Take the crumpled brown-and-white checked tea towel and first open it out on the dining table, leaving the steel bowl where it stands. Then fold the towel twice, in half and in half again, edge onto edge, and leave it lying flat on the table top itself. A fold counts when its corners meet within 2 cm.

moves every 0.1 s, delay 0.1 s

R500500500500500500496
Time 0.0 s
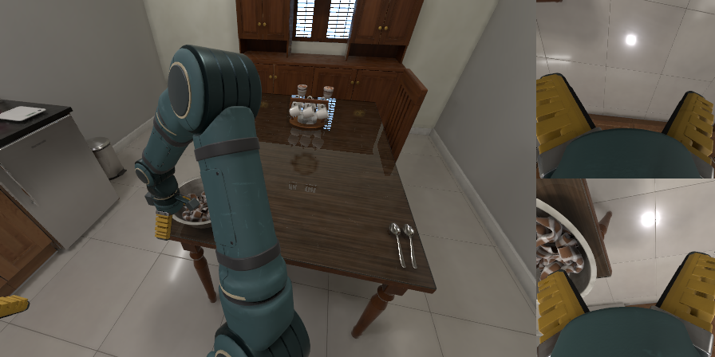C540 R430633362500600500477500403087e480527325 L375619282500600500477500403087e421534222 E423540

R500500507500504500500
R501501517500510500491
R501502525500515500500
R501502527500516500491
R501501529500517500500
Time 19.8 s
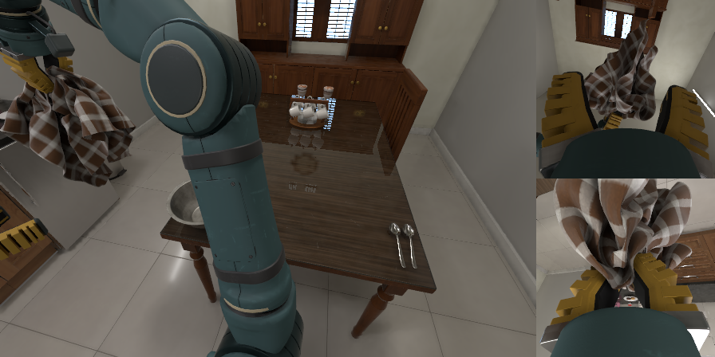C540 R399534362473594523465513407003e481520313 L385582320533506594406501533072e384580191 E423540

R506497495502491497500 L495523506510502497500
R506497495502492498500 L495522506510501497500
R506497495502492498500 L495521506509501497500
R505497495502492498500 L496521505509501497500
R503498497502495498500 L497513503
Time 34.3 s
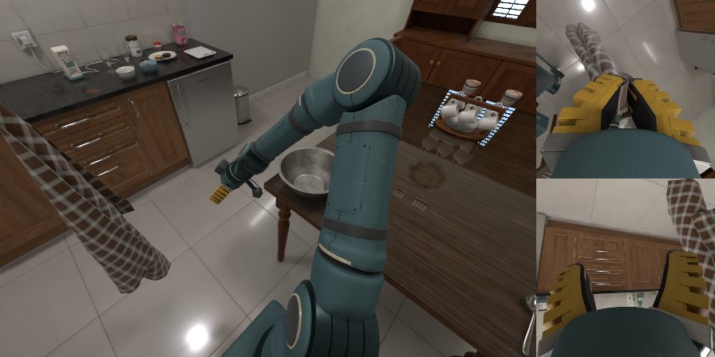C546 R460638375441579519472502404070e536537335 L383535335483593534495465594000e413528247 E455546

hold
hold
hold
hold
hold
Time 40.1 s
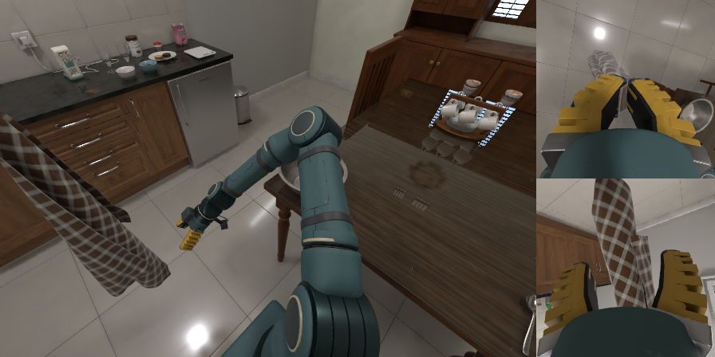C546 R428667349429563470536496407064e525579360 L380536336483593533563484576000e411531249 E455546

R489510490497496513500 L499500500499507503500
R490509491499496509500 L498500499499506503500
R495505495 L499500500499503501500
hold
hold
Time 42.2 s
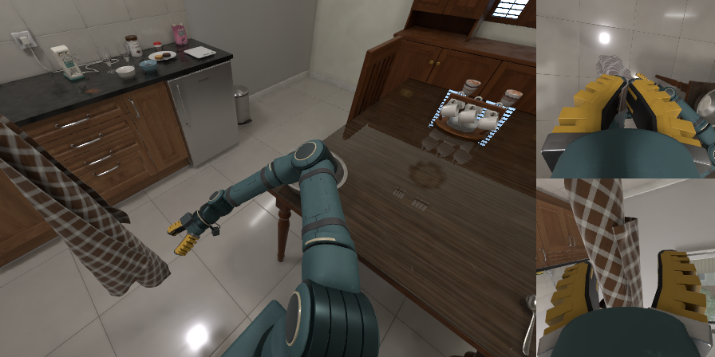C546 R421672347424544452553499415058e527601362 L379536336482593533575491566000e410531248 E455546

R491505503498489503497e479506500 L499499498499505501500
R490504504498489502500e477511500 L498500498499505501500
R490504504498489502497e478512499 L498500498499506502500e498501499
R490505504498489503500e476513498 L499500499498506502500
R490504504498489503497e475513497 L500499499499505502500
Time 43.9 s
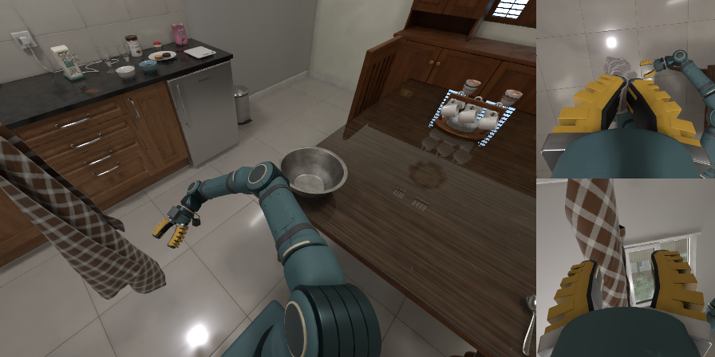C546 R409677352450531419585500447051e497616359 L378536334482593533587499549000e409531247 E455546

hold
hold
hold
hold
hold
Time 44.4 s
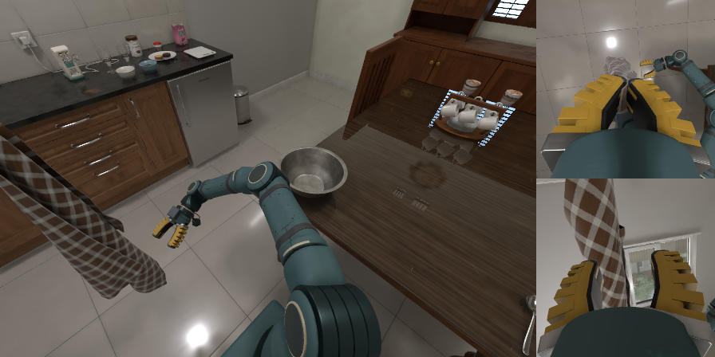C546 R410677352450531419585500447051e497616359 L378536334482593533587499549000e409531247 E455546

hold
hold
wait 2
R503498500501506499500 L496499503505499504500
R507497500502512498500 L492498505510498508500
R511495500503515497500 L490497506513497510500
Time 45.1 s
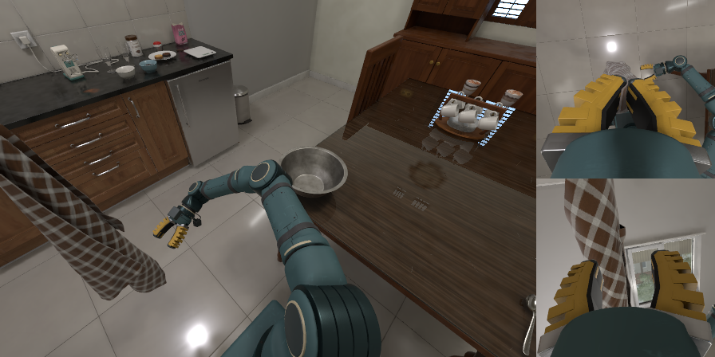C546 R410677351446532422582499443051e499615359 L377536335478590537587500550000e409530245 E455546

R511495500503516496503 L489497506513497510500
R510496500503517496500 L488498507513497511500
R510496500503517497500 L489498507514497511500
R510495500503516497500 L490497507514497511500
R510496499503517497504 L489498507514496511500
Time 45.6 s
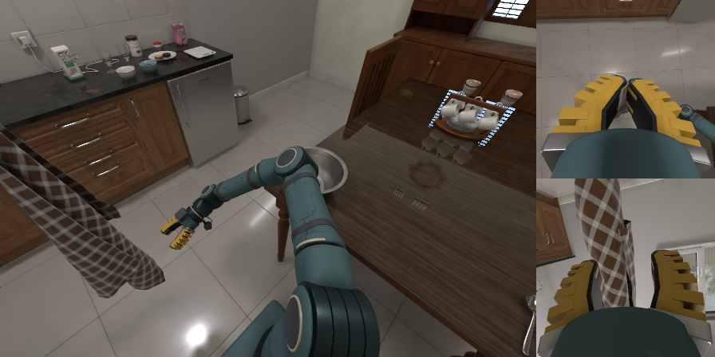C546 R416674351426541446559499419056e519605363 L370535339458570557583504556000e409525232 E455546

R507496497502517497500 L490498507514497511500
R505496496502517497500 L490497507514497511500
R503495494502516497500 L491497506514497510500
R501495492502515497500 L492498505513497509500
R499496491501515497500 L492499504511497509500
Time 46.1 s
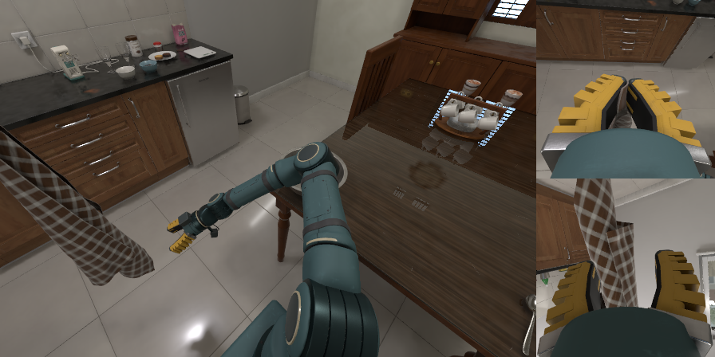C546 R419672349417546469535499406057e529603362 L366534342445548568579504561000e411522228 E455546

R497496489501515498500 L493498504511498509500
R495495488501515498500 L494497504511498509500
R494495486500515498503 L493498504511497508500
R493496485500515498500 L493498504511497508500
R492496485500515498500e498527497 L493499504510498508500
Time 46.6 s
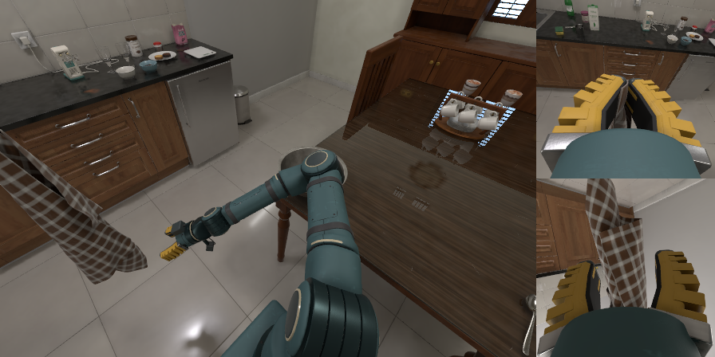C546 R416669342414550495505499400057e534611361 L361533345435522573575503566000e413521227 E455546

R491495485501515498500 L494499504510498508500
R492495484501515498500 L494498503511497508500
R492495484500514499500 L494498504511497508500
R493496486500513499500 L495497503510498507500
R495498492500508499500 L497499502506499504500
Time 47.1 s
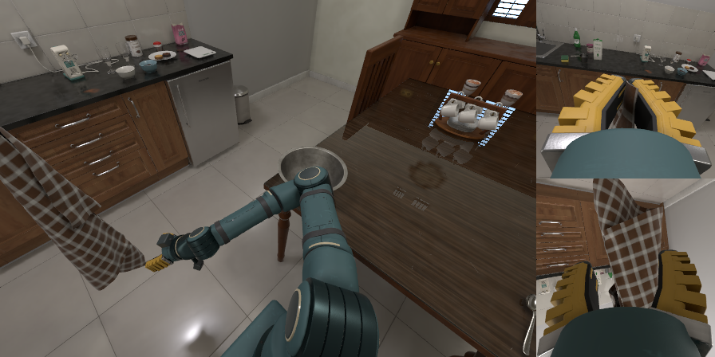C546 R412667334417553518479500402061e527623360 L358532347430499572572500570000e411523230 E455546

hold
hold
hold
hold
hold
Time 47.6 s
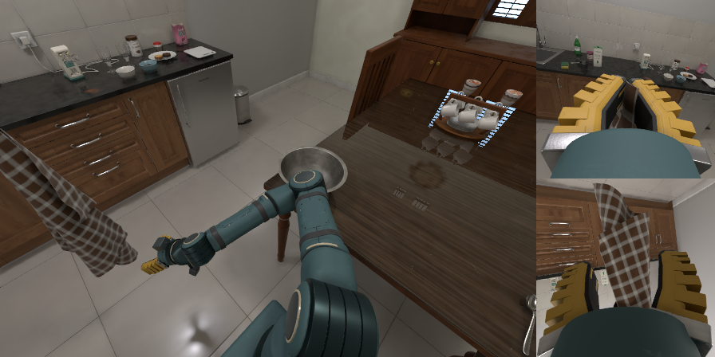C546 R411667333418553520476500403061e526624360 L358532347430497572572500570000e411523230 E455546

hold
hold
hold
hold
hold
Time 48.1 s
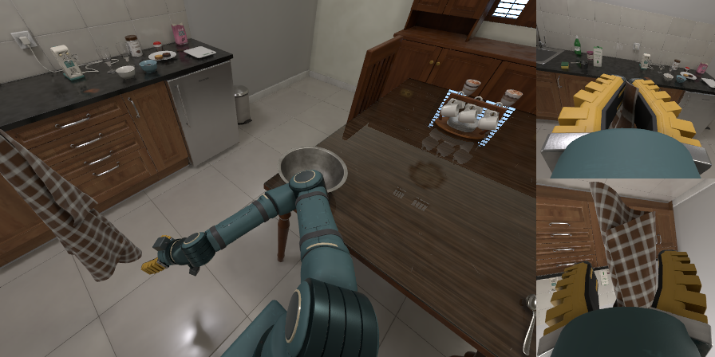C546 R411667333418553520476500403061e526624360 L358532347430497572572500570000e411523230 E455546

hold
hold
hold
hold
hold
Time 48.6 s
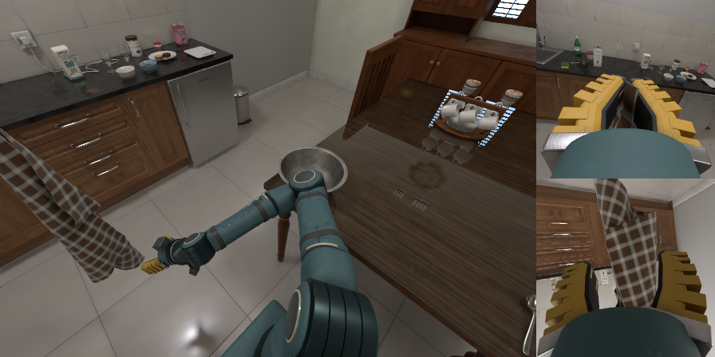C546 R411667333418553520476500403061e526624360 L358532347430497572572500570000e411523230 E455546

hold
hold
hold
hold
hold
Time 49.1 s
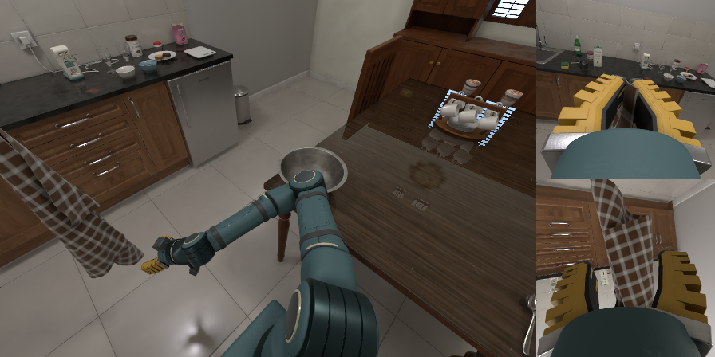C546 R411667333418553520476500403061e526624360 L358532347430497572572500570000e411523230 E455546

hold
hold
hold
hold
hold
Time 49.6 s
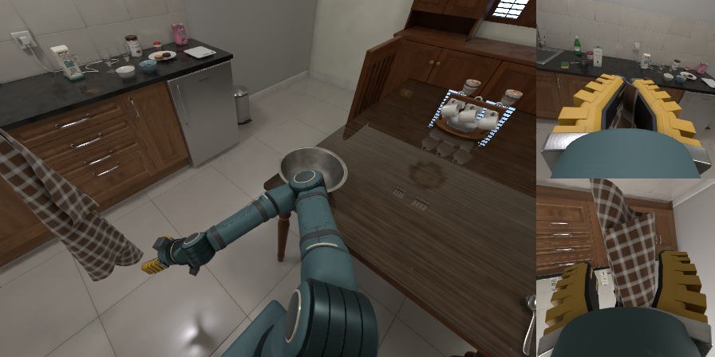C546 R411667333418553520476500403061e526624360 L358532347430497572572500570000e411523230 E455546

hold
R504503506500494502500e513499499 L502500498496501497500
R507507512500488504500 L505501497491502493500
R510509517500484505500 L508501496488502492500
R510510516500482505503 L507502496488503491500
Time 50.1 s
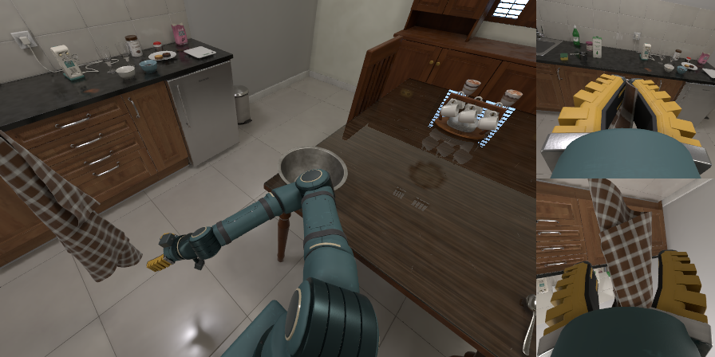C546 R413669337413549508491499400061e533622359 L360533346432510573573502568000e413522229 E455546

R510511517499482505500 L506502495488503490500
R509510516499483505504 L507502495487503490500
R509510516499483506500 L509502496487503491500
R508511515499482506504 L509502496487503490500
R505511512499482505500 L509503495486503489500
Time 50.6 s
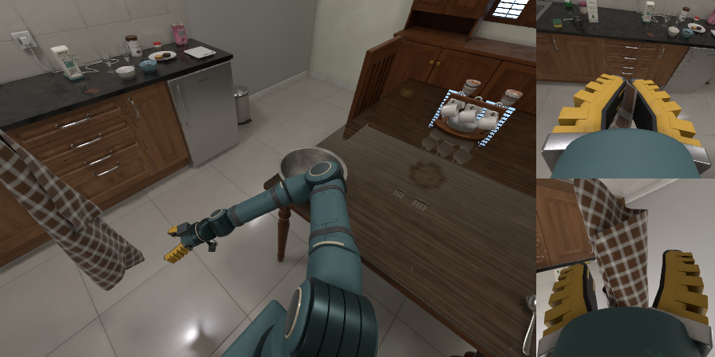C546 R418675346411540478523499403067e537616360 L364533343440538571577504563000e414521227 E455546

R502510509498484504500 L508503494487503490500
R501510507498485504500 L509502494487504490500
R500509505498486504500e484506501 L509502495488503491500
R498509503498487504500e481506501 L509502495488503491500
R497510502497487504500 L509502495488503491500
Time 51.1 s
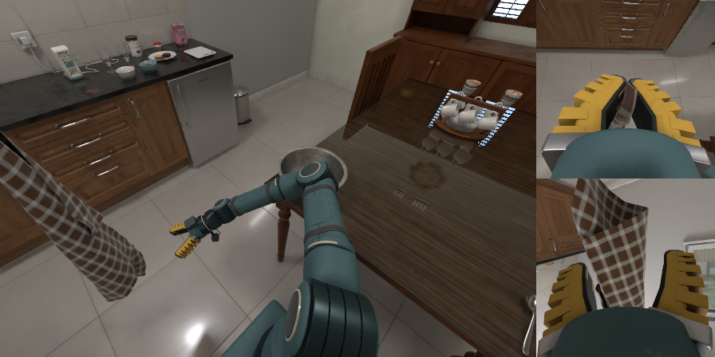C546 R419680349418533454549499413068e529618361 L369535340453563562581504558000e412523230 E455546

R495510502497487504500 L508502494488503491500
R495510501497488503500 L509502494489503491500
R495510501497488503500 L510502494488503491500
R495510500497487504503 L510501494488502491500
R494510501498487504500 L509501494488502491500
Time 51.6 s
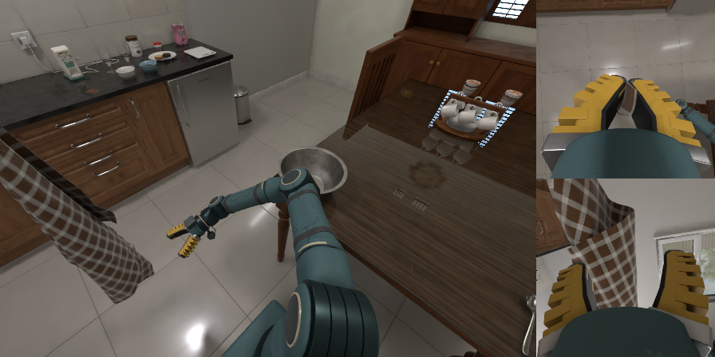C546 R417686350429524434568498427068e516625360 L374536337468581548585503553000e410526237 E455546

R494510501498488504500 L509502494488503490500
R494510501497488503500 L509502494489503490500
R495509500497489503500 L508502495490502492500
R497505500499493502500 L505501496493501495500
hold
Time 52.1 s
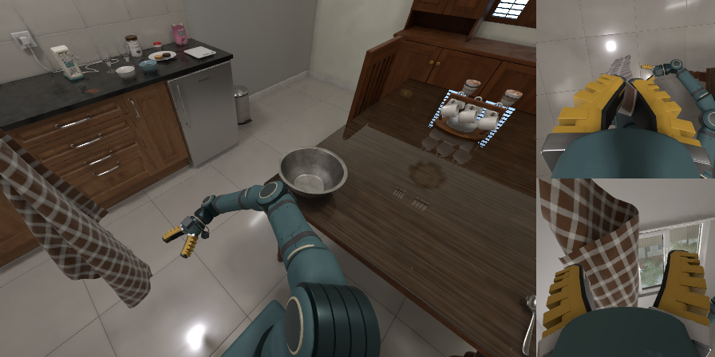C546 R414690351442517421581500441071e504632356 L378536334482592534587499549000e410529245 E455546

hold
hold
R500501500
hold
hold
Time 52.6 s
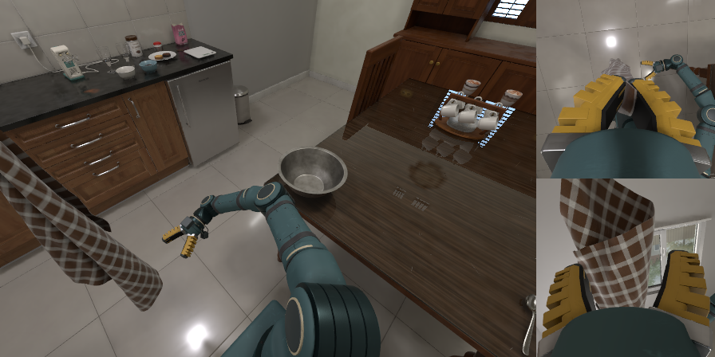C546 R414691351442518420581500442071e502633355 L378536334483593533587499549000e410530247 E455546

hold
hold
hold
hold
hold
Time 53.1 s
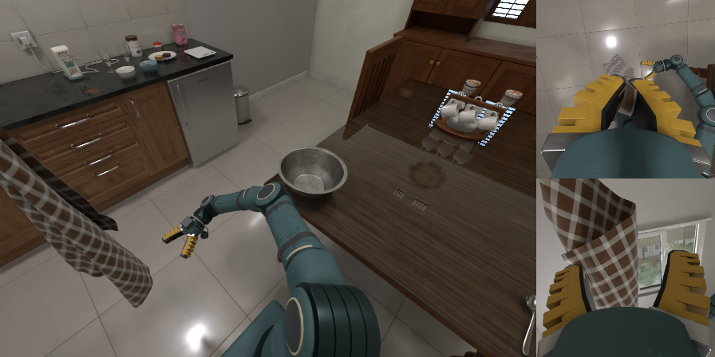C546 R414691351442518420581500442071e502633355 L378536334482593533587499549000e410530247 E455546

hold
hold
hold
hold
hold
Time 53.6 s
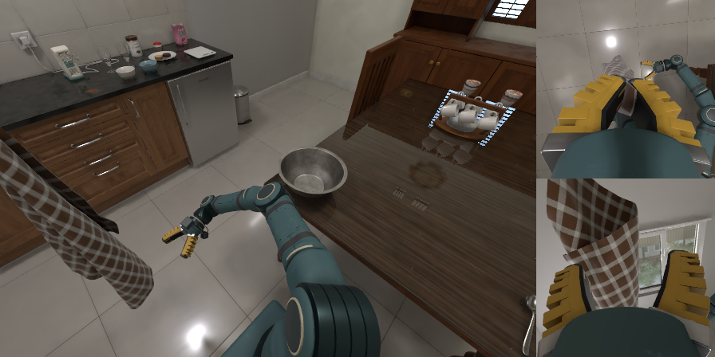C546 R414691351442518420581500442071e502633355 L378536334482593533587499549000e410530247 E455546

hold
hold
hold
hold
hold
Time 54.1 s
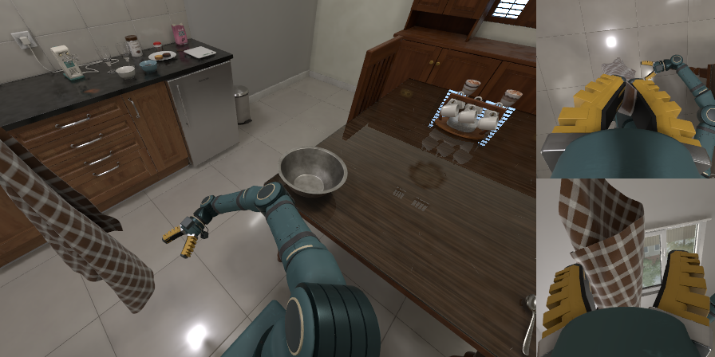C546 R414691351442518420581500442071e502633355 L378536334482593533587499549000e410530247 E455546

hold
hold
hold
hold
hold
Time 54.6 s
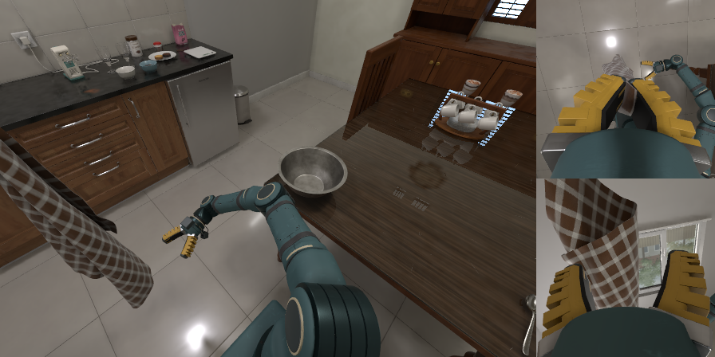C546 R414691351442518420581500442071e502633355 L378536334482593533587499549000e410530247 E455546

hold
hold
hold
hold
hold
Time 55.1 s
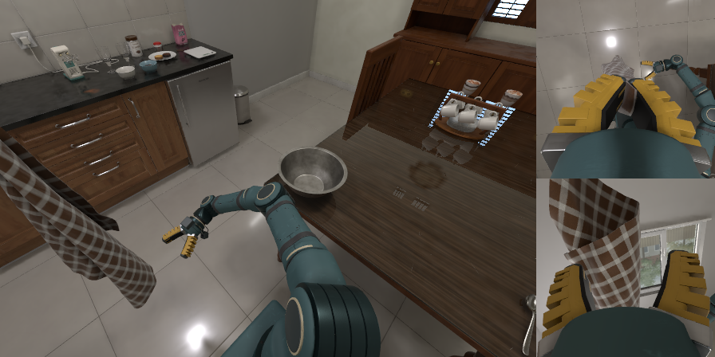C546 R414691351442518420581500442071e502633355 L378536334482593533587499549000e410530247 E455546

hold
hold
hold
hold
hold
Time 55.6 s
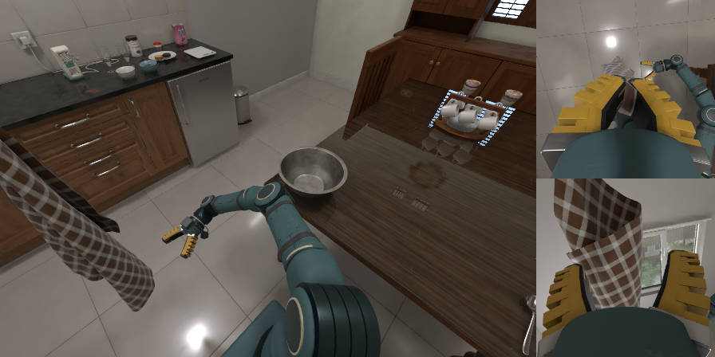C546 R414691351442518420581500442071e502633355 L378536334482593533587499549000e410530247 E455546

hold
hold
hold
hold
hold
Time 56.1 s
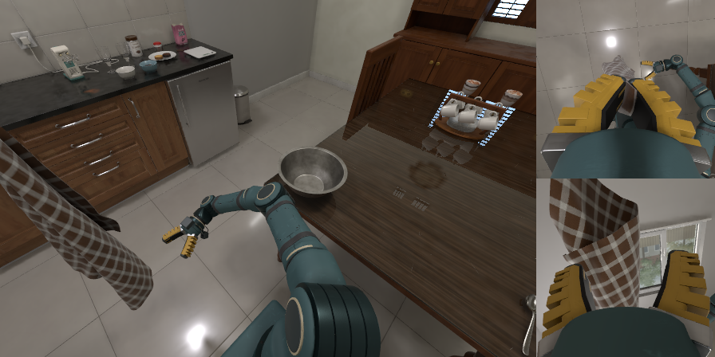C546 R414691351442518420581500442071e502633355 L378536334482593533587499549000e410530247 E455546

hold
hold
hold
hold
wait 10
R501489499500506499495
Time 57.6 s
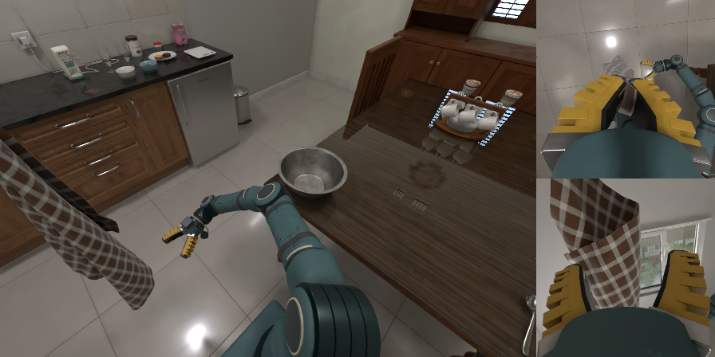C546 R414691351442518420581500442071e502633355 L378536334482593533587499549000e410530247 E455546

R501478498501513499491
R503471497501516499500 L501499500
R503469497501517498491
R503470497501517498500
R503470497501517498495
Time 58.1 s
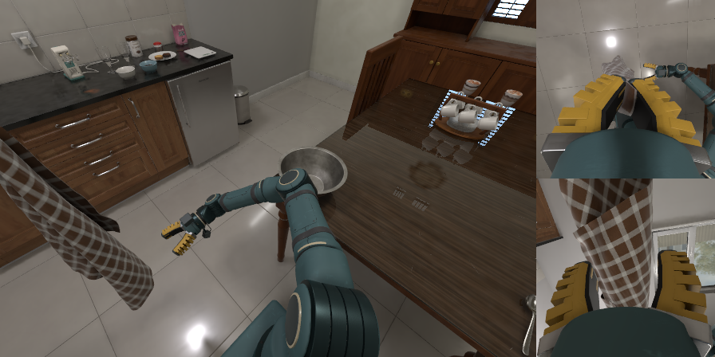C546 R415677349424521439562499422060e521621360 L378536334483593533587499549000e411530247 E455546

R503469497501518498500
R502469497501518498494
R501470496501517499500
R499469495501517499495
R497469495501517498500
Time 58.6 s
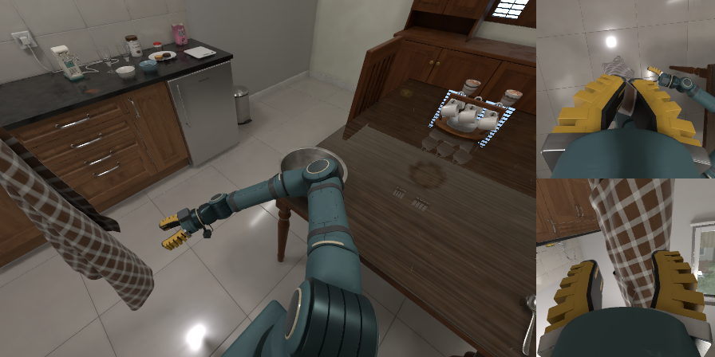C546 R416662347410524464537499407049e535615360 L378536334483593533587499549000e411530247 E455546

R496469494501517498495
R494468492501518498500
R492468491501518498496
R489466490500517498500e494507500
R488467490500517498496e488507502
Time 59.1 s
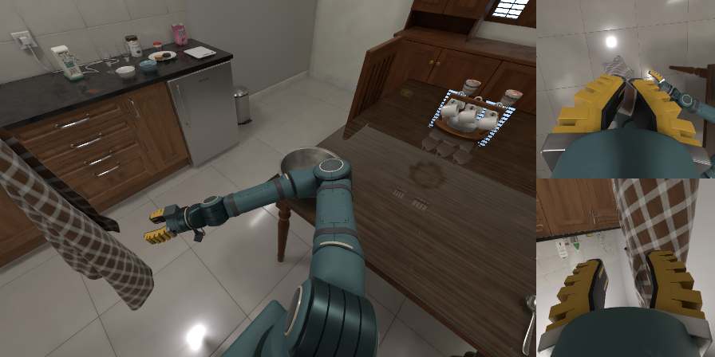C546 R412643343404529497503500400042e540614359 L378536334482593533587499549000e410530247 E455546

R489468490500517498500
R491473492500515499500
R494484495500509499500
hold
hold
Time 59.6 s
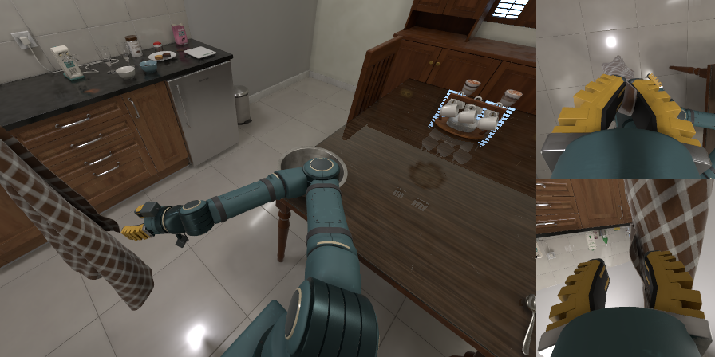C546 R408632339406531516483500401040e533614361 L378536334482593533587499549000e411530247 E455546

hold
R500500500
R498500500
R488503502
R477506505e478508501
R470508505
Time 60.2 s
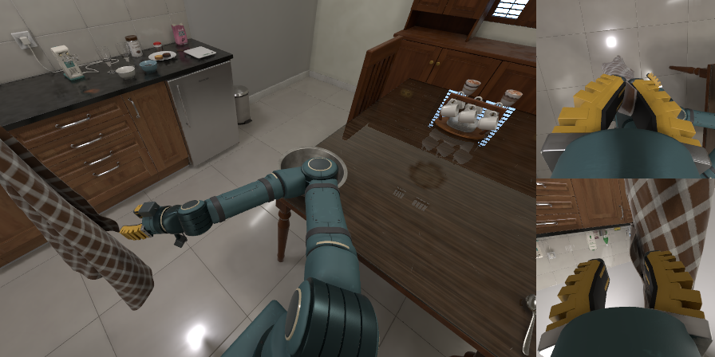C546 R404632340406531516483500401040e528615361 L378536334482593533587499549000e410530247 E455546

R470508505500500500497
R472508504
R475507504
R477507504e480507498
R479507504e481508497
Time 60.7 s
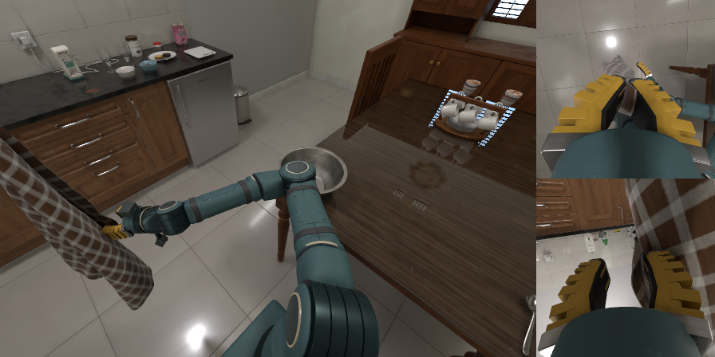C546 R390636343406531516483500401038e515618361 L378536334482593533587499549000e411530247 E455546

R487504502
hold
hold
R501500500500500500462
hold
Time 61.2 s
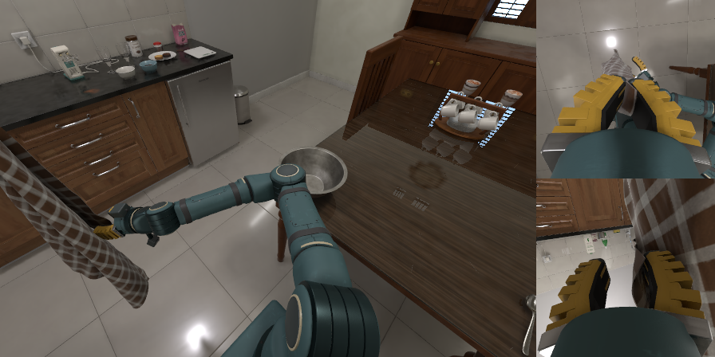C546 R385638344406531516483500401038e511619361 L378536334482593533587499549000e410530247 E455546

hold
hold
hold
hold
hold
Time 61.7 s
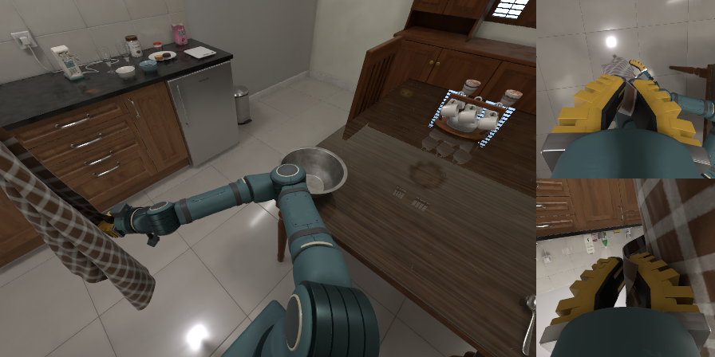C546 R385638344406531516483500401000e512619361 L378536334482593533587499549000e410530247 E455546

hold
hold
hold
hold
hold
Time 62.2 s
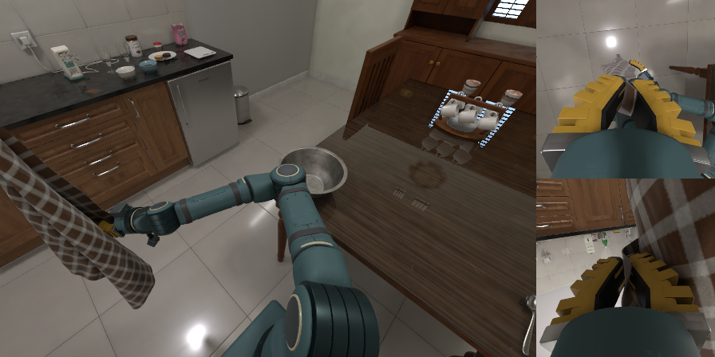C546 R385638344406531516483500401000e512619361 L378536334482593533587499549000e410530247 E455546

hold
hold
hold
hold
hold
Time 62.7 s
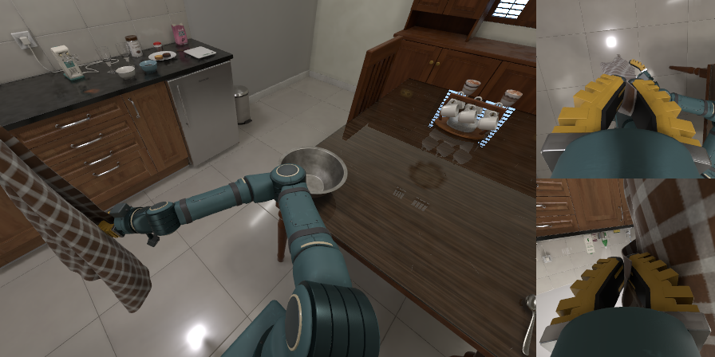C546 R385638344406531516483500401000e512619361 L378536334482593533587499549000e410530247 E455546

hold
hold
hold
hold
hold
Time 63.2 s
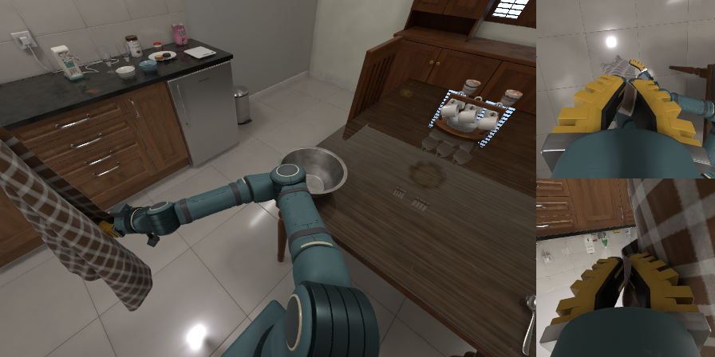C546 R385638344406531516483500401000e512619361 L378536334482593533587499549000e410530247 E455546

hold
hold
hold
hold
hold
